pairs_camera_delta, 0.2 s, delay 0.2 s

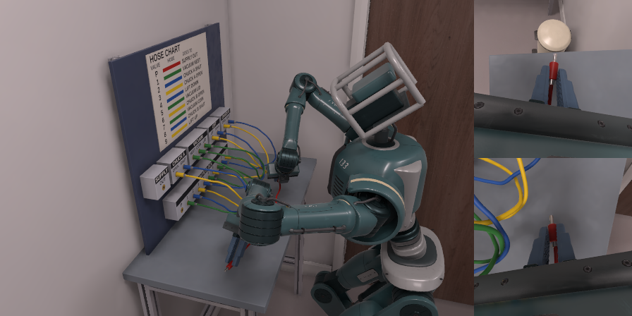R 159 77 1453, -4 36 93, 99 -8 8, 13. L -12 286 1059, -36 92 -16, -82 -22 54, 12. Base. Camera 1618, -5 -89 -44

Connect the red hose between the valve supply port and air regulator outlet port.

R: position x=+9 y=-46 z=-57 rotation rx=-2.7 ry=-7.0 rz=+0.7 grip=-6 | L: position x=-16 y=-37 z=-12 rotation rx=+6.6 ry=+9.3 rz=+7.0 grip=-12 | base forward=+0 left=+0 turn_left=+0.0
